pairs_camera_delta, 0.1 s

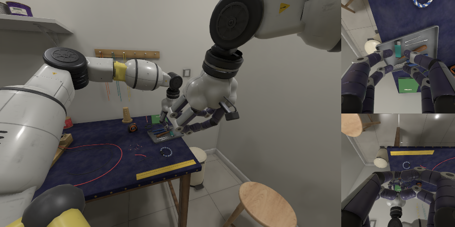R 96 57 465, -10 69 72, -96 14 -26, 0, tips 0 0 234, 29 18 173, -29 18 173, -29 -18 173. L 8 88 878, -3 84 55, -99 5 -12, 33, tips 29 29 234, 29 -30 234, -29 -30 234, -29 29 234. Camera 486, 0 -93 -36

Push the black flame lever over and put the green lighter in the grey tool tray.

R: position x=+0 y=+0 z=+0 index index_x=+0 index_y=+1 index_z=+1 middle middle_x=+0 middle_y=+0 middle_z=+0 ring ring_x=+0 ring_y=+0 ring_z=+0 | L: position x=+1 y=-7 z=-4 rotation rx=+0.0 ry=+1.6 rz=+0.5 thumb thumb_x=+0 thumb_y=+0 thumb_z=+0 index index_x=+0 index_y=+0 index_z=+0 middle middle_x=+0 middle_y=+0 middle_z=+0 ring ring_x=+0 ring_y=+0 ring_z=+0
